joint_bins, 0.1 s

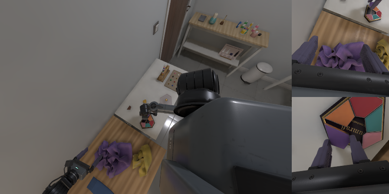R joints -32 4 6 105 -22 -72 7, 219 -277 48, 0 0 -100, -19 98 0, 41. L joints 67 37 -92 83 -48 23 -145, 480 65 266, -15 -69 -70, -98 18 3, 94. Torso joints 630. Base. Camera 171 -60 961, 8 -41 -91, -98 -18 0

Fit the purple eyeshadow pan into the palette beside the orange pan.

128 130 127 127 128 130 127 96 128 128 128 128 128 128 128 255 128 128 128 128
